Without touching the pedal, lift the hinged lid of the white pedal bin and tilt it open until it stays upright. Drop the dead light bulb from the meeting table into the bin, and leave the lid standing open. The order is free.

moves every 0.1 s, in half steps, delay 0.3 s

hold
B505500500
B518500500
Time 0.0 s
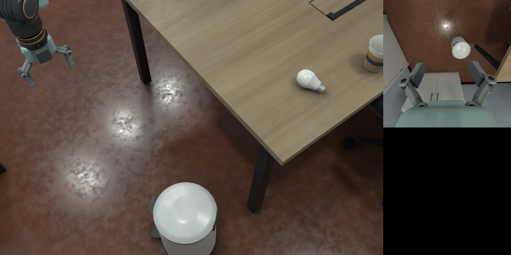C559 R400705415500600500583500556096e421670484

B534500500
B541501499
B539501499
B527500500
hold
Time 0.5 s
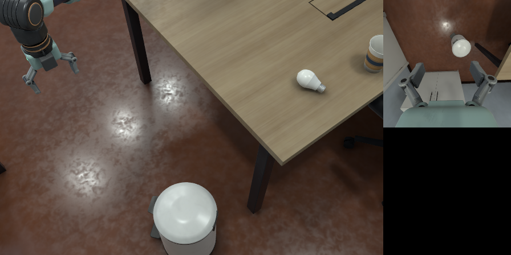C559 R405705407500600500583500556096e425670478

hold
hold
hold
hold
hold
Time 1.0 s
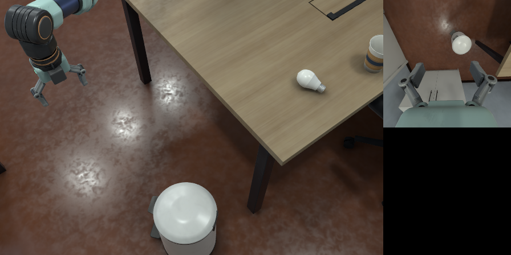C559 R410705399500600500583500556096e432670468

R507514504497500497500
R517532506489502493484
R530558514483502487500
R539578518475504484460
R546588522472504481460
R550590523470502480460
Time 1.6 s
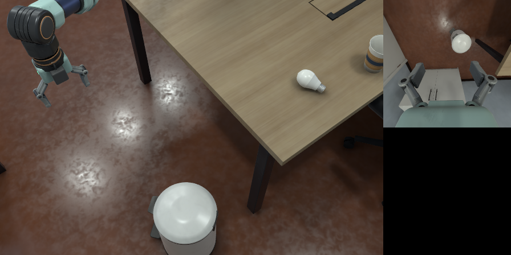C559 R412708400502600497583500556096e433672472

R552594523468500480460
R548590522469500482460
R548588522469498482463
R546582522471498483500
R537564517478498488500
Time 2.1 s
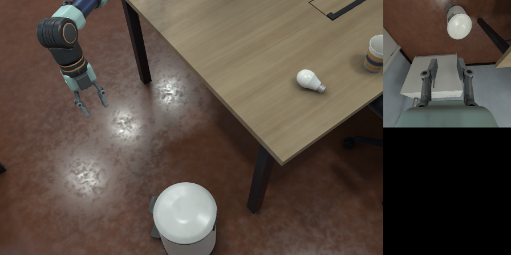C559 R424732405519594473584499554037e439679493

R522538512485498492500
R509518504
R501506502
hold
hold
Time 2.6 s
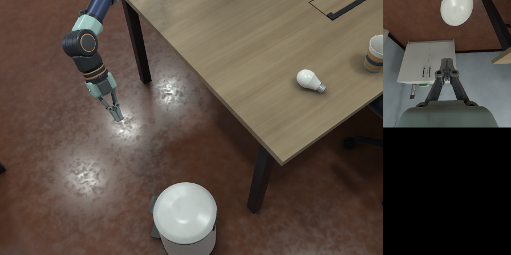C559 R435750410531583454583500556000e443680505

hold
R500504500
R500510500e500510500
R500516500e501518502
R500522500e501524502
R500528500e500528502
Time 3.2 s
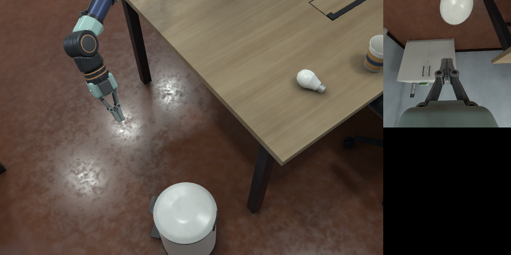C559 R435751410532583454583500556000e443680505

R500534500e500536502
R500540500e500540502
R500546500e500542500
R500550500e499542498
R500552500e499542498
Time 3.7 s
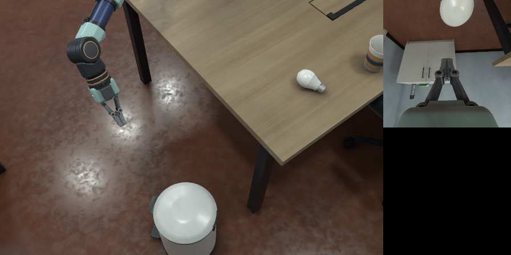C559 R435758410532583454583500556000e443687505

R500546500e500542500
R500540500e500542500
R500542500e500542502
R500542500e500542500
R500538500e500542502
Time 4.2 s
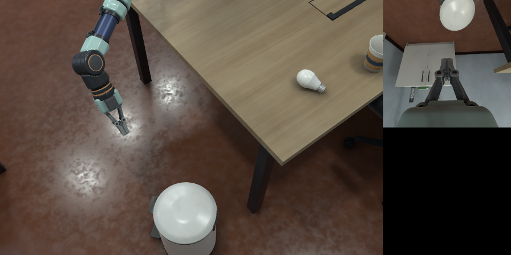C559 R435771410532583454583500556000e443699505

R500538500e500542502
R500542500e500542500
R500542500e500542500
R500542500e500540500
R500540500e500540500
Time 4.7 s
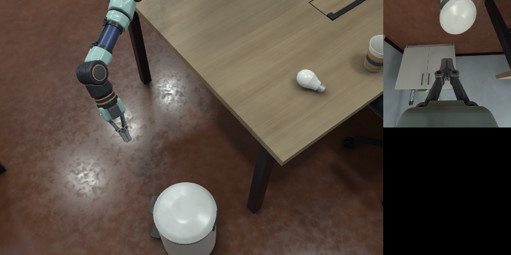C559 R435782410532583454583500556000e443710505

R500538500e500540500
R500538500e500540500
R500540500e500540500
R500544500e500542500
R500542500e500542500
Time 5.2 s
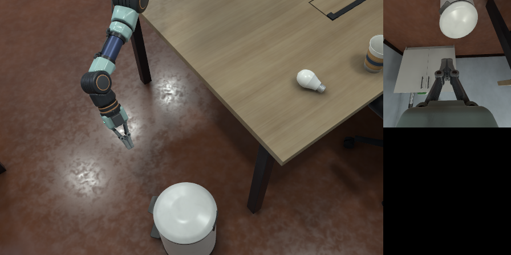C559 R435794410532583454583500556000e443721505

R500540500e500542500
R500538500e500542502
R500542500e500542500
R500542500e500540500
R500540500e500540500
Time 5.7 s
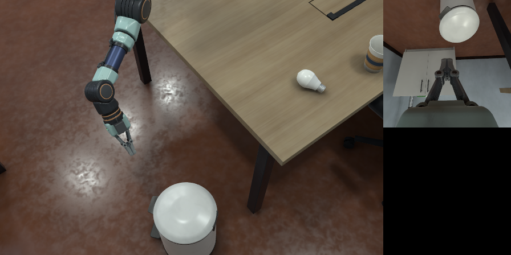C559 R435805410532583454583500556000e443732505

R500540500e500540500
R500542500e500542500
R500540500e500542500
R500544500e500542500
R500544500e500542500
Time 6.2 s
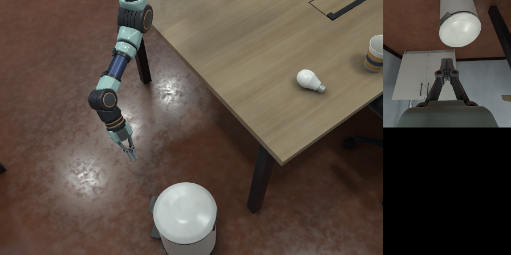C559 R435816410532583454583500556000e443744505

R500540500e500542500
R500540500e500542502
R500542500e500542500
R500542500e500542500
R500540500e500542500
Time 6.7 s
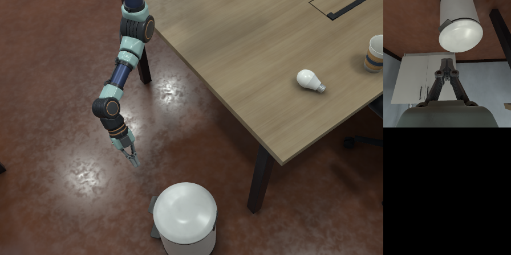C559 R435828410532583454583500556000e443755505

R500540500e500540500
R500540500e500540500
R500540500e500542500
R500538500e501542502
R500536500e501544502
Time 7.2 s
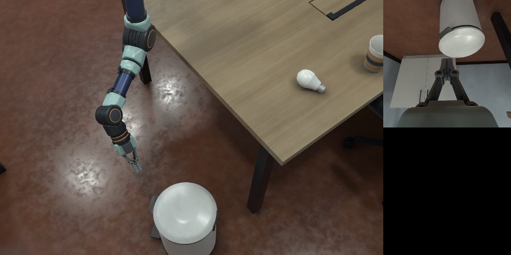C559 R435839410532583454583500556000e443766505

R500530500e501540504
R500524500e501530502
R500518500e500518500
R500510500e500508500
hold
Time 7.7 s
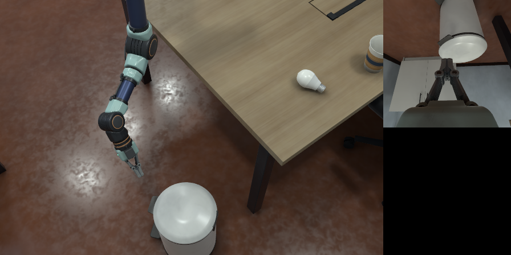C559 R435848410532583454583500556000e443778505

hold
hold
R500508500e500506500
R500522500e500522500
R500538500e500536500
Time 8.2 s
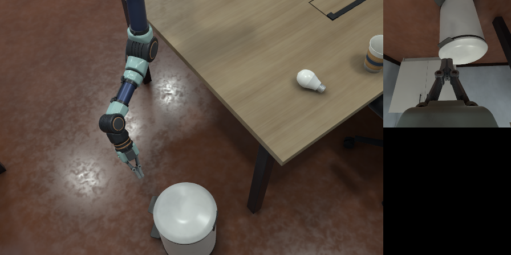C559 R435851410532583454583500556000e443780505

R500546500e500542500
R500546500e500542500
R500540500e500542502
R500526500e501534502
hold
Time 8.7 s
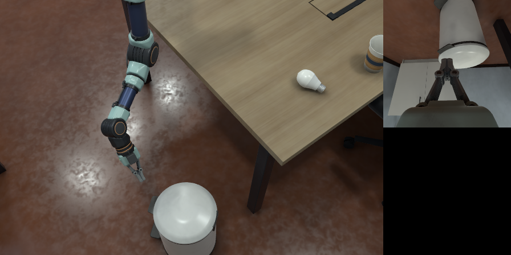C559 R435860410532583454583500556000e443787505

hold
hold
hold
hold
R500518500498500500500
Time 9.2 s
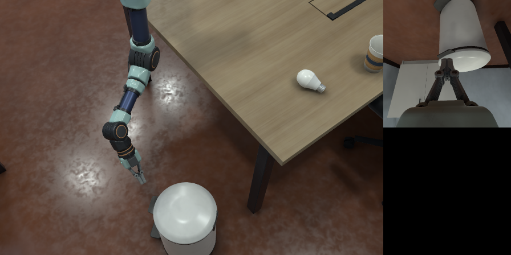C559 R435864410532583454583500556000e443793505

R500538498
R500562494496500499500
R500582492497500497500
R502588490497500497500
R505580489496500499500
R514560479
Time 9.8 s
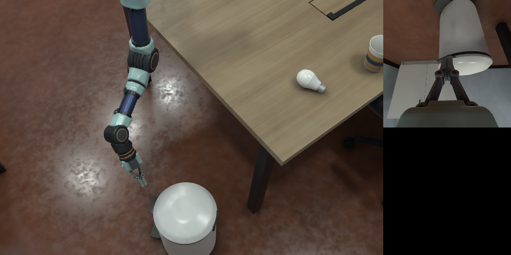C559 R435872409532582452583500556000e442793502

R520546468498500500500
R524522461
R523502465
R518484478
R511470490
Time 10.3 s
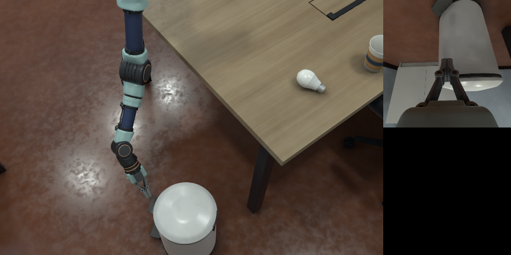C559 R438891404534579450582500557000e435789484

R502460499
R500452500
R503442497
R507428496
R514414493497496497500
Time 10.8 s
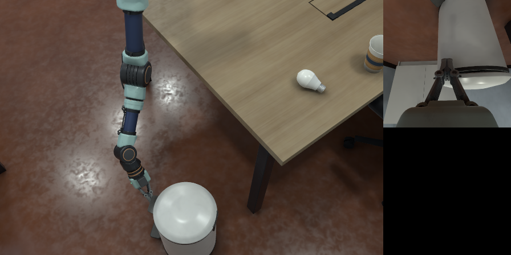C559 R442886399534580450582500557000e437790484

R521404489495492495500
R531398485495490495500
R542398482495488495500
R555400479493486494500
R562408476495486495500
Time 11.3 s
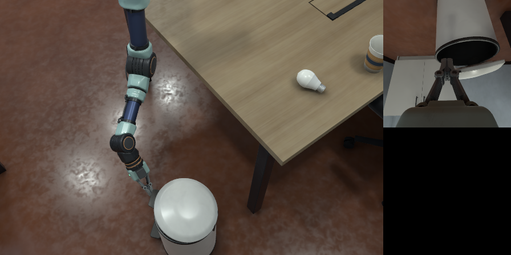C559 R444865398536579450581500559000e441793497

R570414474495488495500
R578420470495488495500
R586428470497486495500
R590436469497486497500
R592446471497488497500
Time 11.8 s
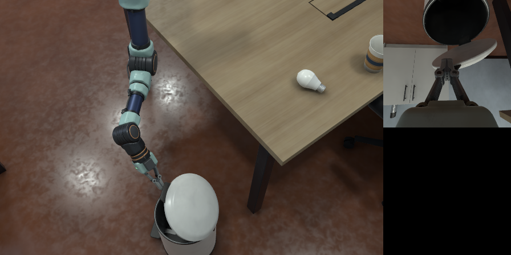C559 R458839393544576451574500567000e443793497

R586458476497490495500
R580468479499490496500
R573476479499492498500
R564484481499492498500
R558490483499494498500
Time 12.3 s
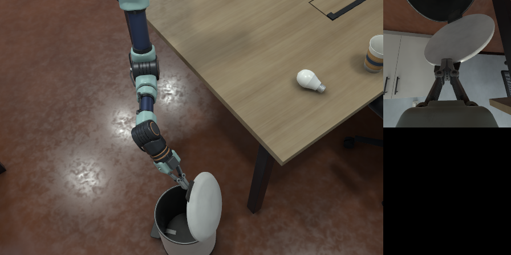C559 R481823386550573454567501574000e446791488

R548494487500494500500
R544496488500494500500
R540498489
R533500492500498498500
R526500494500496500500
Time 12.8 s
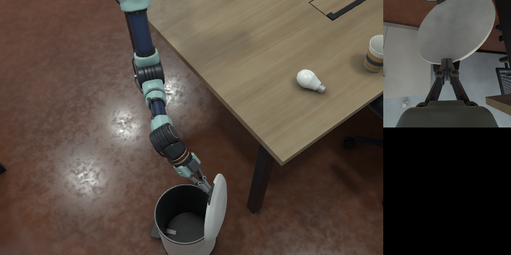C559 R498819381554573457562500579000e450788480

R518500494
R509500496
hold
R500500502
hold
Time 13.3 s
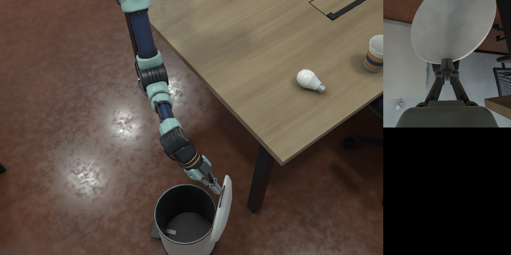C559 R507819379555573459559500581000e453787475

R500498500
R493486502
R490470508500500500510
R505444514502502500500
R526420519505504503529
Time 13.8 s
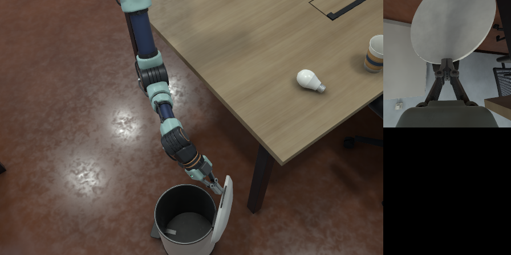C559 R507819379555572459559500581000e454787475

R547408518505504503500
R558410516507504504530
R564414518509504504500
R566414518509502504535
R567414521509500504500
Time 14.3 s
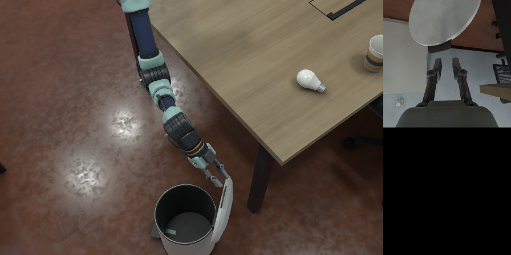C559 R511802382553574459561500579029e456786474

R568416523511498505531
R571422528513496507500
R574426533512494509500
R579436538510492511500
R583446541507492512500
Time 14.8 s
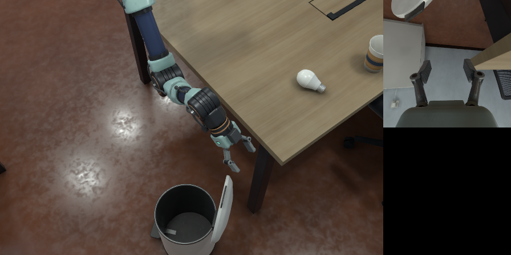C559 R528779388549580465563496578077e469777463

R588456543505492514500
R584466535502492515500
R564476526501494511500
R543484517499496506500
R519494507
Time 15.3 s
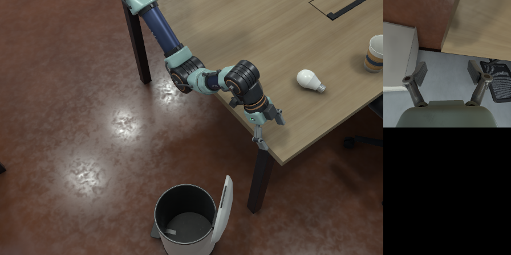C559 R550763398542587474558496581088e488762457

hold
R500500500
hold
B499501500
B495506500
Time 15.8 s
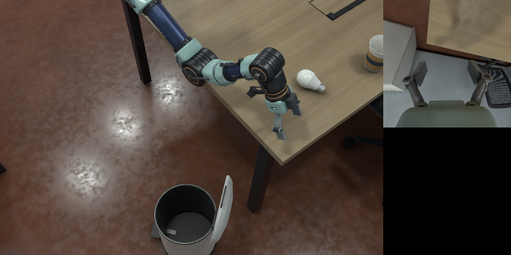C559 R561759402537589475556500583088e496756458

B489514500
R501502504 B481524500
B473533501
B467541501
B463547501
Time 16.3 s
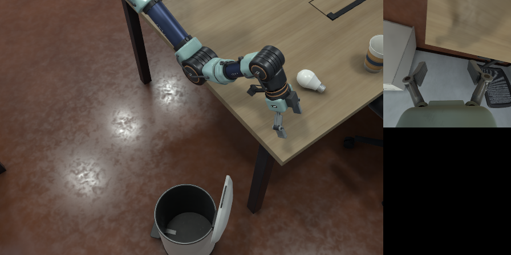C559 R561759405537589475556500583088e497756461

B461549501
B461549501
B462548501
B465544500
B470537500
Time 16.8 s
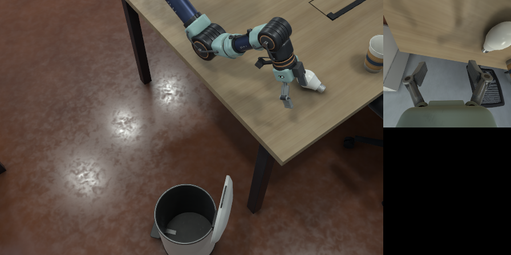C559 R570759433538589475555500583088e506756489

B477529501
B484521501
B492510500
hold
hold
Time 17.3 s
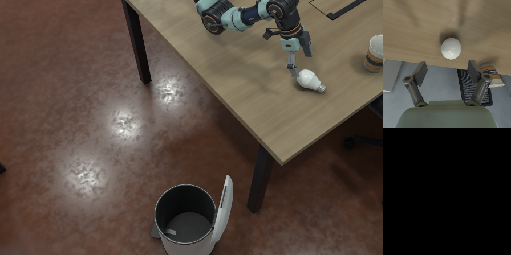C559 R579759461538589475555500583088e514756516

hold
hold
hold
hold
R503510497
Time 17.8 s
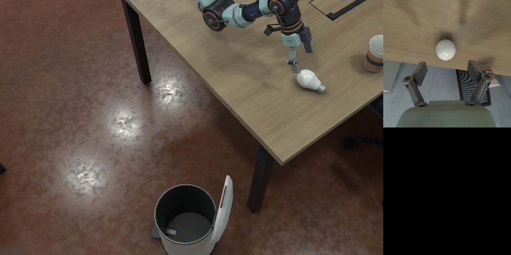C559 R580759464538589475555500583088e515756519

R506526493500500500497
R511546488
R516560483500500500493
R518562484
R518554486498500500497
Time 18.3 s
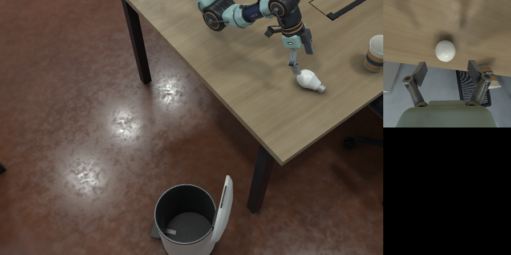C559 R580762463538589476555500583088e515757519

R515542489
R510528494
R505514497
hold
hold
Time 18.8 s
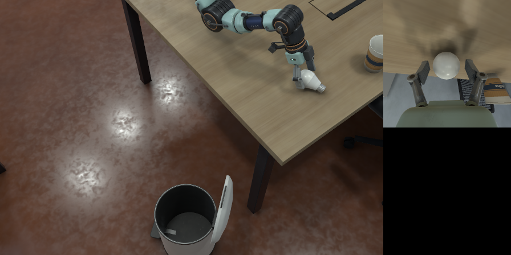C559 R585777459537590475555500583078e514759521

R500498500500500500475
hold
hold
hold
hold
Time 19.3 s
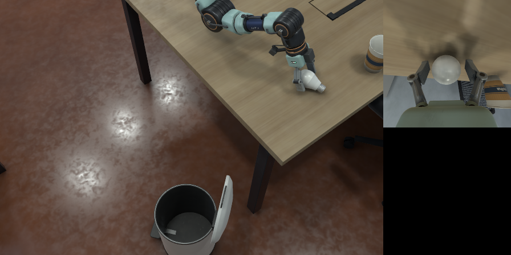C559 R585778459537589475555500583077e514759521

hold
R500498500
R498488501
R495472503
R490452506
R488438507
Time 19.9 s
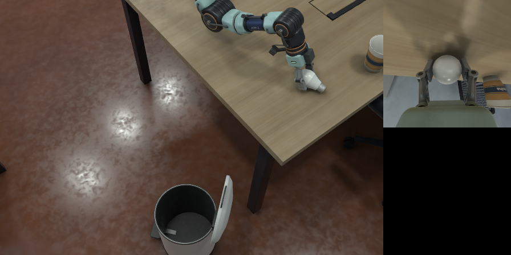C559 R585778459537589475555500583056e514759521

R490446506
R493460504
R497480503
hold
hold
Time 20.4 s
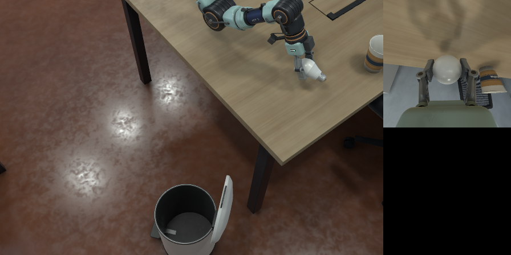C559 R583765461537589475555500583056e515756519

hold
B501499500
B504494500
B511485500
B519474500
B526464499
B530457499
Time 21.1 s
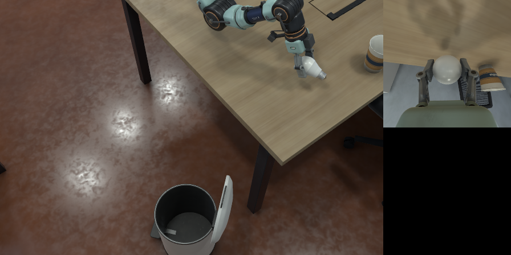C559 R583764460537589475555500583056e515755518

B535451500
R499500498 B537448500
B536449499
B533453499
B530458500
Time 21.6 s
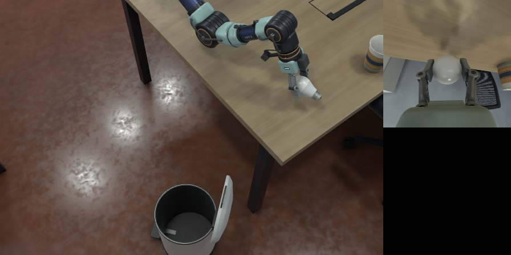C559 R574764438537589475555500583056e507755495

B525464500
B519474500
B511484500
hold
hold
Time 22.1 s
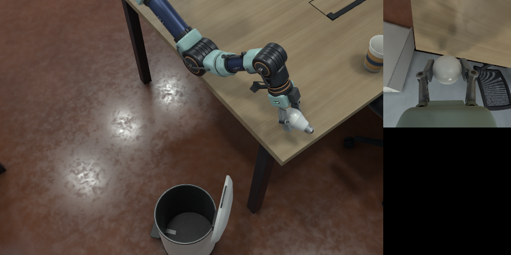C559 R563764408537589475555500583056e496755467

hold
hold
hold
hold
hold
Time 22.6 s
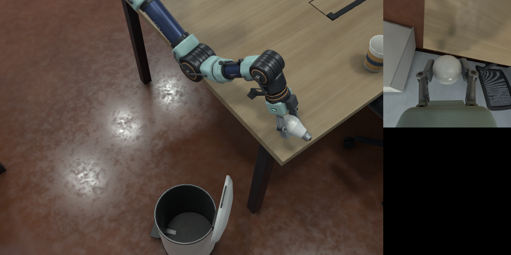C559 R562764405537589475555500583056e495755462

R485502494502500499500
R467504490503502495500
R439512481506506491500
R417522477506510491500
R405530474504514491500
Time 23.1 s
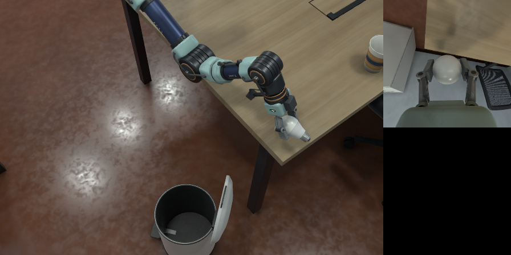C559 R560764403538589476556499583056e494756462

R407536477502518490500
R406546479500522490500
R408554481500522494500
R411560484497524495500
R417564486497526497500
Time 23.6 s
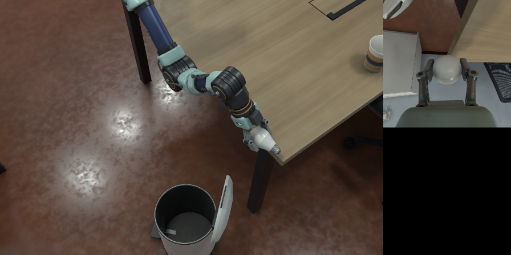C559 R537771397543586474565490575056e479767461

R422570491497524497500
R426574492494524499500
R428580492494524500500
R432584493496524501500
R437588495496522501500
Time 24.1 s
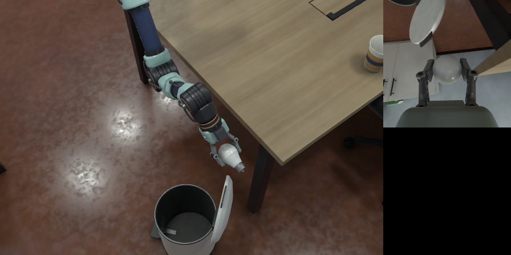C559 R514788393540583462580488559056e463780471

R441590498497522503500
R446590501497520503500
R451592500497518503500
R452598501499518506500
R456598503500518506500
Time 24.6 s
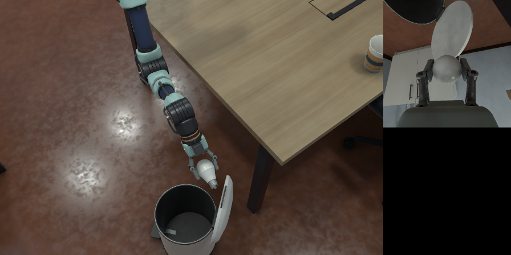C559 R496812392530582452590491542056e453789486

R460600504500516506500
R464598503500514506500
R468600504501512504500
R470602505503512505500
R469604507503512505500
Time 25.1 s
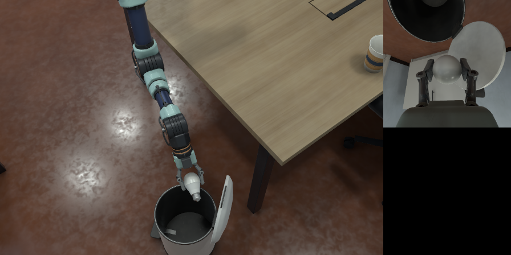C559 R484838393519583448596495527056e448791495

R474602506505510505500
R480598507505508505500
R482596506505508505500
R486582507505506505500
R488568505505504503500
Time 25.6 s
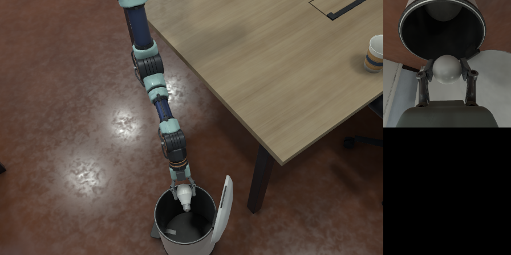C559 R476866394510586449599499517056e448791493

R493550502503502503500
R496534501501502502500
R500518502
R500506502
hold
